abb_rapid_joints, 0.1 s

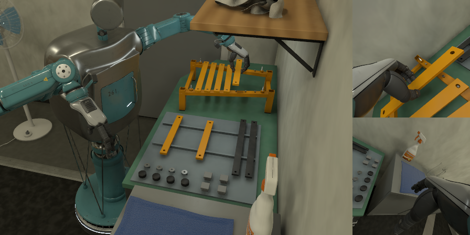R joints 151 85 -110 139 81 -90 63, 401 -340 263, 0 0 -100, 98 -21 0, 96, tips 15 -12 123, 21 106 124, 4 106 125. L joints 134 90 -114 113 67 -72 48, 484 484 188, 0 0 -100, -93 -38 0, 23, tips 15 -26 124, 24 -65 125, 7 -65 126. Torso joints 239. Base. Camera 1017 -815 852, -47 68 -57, 82 57 -1
T_ROB_R: MoveAbsJ [150.6,85.5,-110.3,138.9,81.2,-90.3,63.3], vmax, fine, tool0;
T_ROB_R: g_MoveTo 96.0;
T_ROB_R: Set_thumb [15.0,-12.0,123.1];
T_ROB_R: Set_index [21.2,105.7,124.2];
T_ROB_R: Set_middle [4.1,106.3,125.3];
T_ROB_L: MoveAbsJ [134.2,89.5,-114.5,112.8,67.0,-72.3,48.0], vmax, fine, tool0;
T_ROB_L: g_MoveTo 23.3;
T_ROB_L: Set_thumb [14.9,-26.4,124.1];
T_ROB_L: Set_index [24.2,-64.5,125.1];
T_ROB_L: Set_middle [7.0,-64.9,125.5];
Set_torso [238.6];
Set_base [0.0,0.0,0.0];

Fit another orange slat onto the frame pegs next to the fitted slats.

T_ROB_R: MoveAbsJ [150.6,85.4,-110.3,138.9,81.2,-90.3,63.3], vmax, fine, tool0;
T_ROB_R: Set_index [21.2,105.6,124.3];
T_ROB_L: MoveAbsJ [133.5,93.9,-113.1,110.0,67.6,-71.0,41.2], vmax, fine, tool0;
T_ROB_L: g_MoveTo 8.5;
T_ROB_L: Set_thumb [17.0,-49.5,117.0];
T_ROB_L: Set_index [22.4,-53.4,121.4];
T_ROB_L: Set_middle [6.1,-53.4,121.1];
Set_base [0.0,-0.1,0.0];
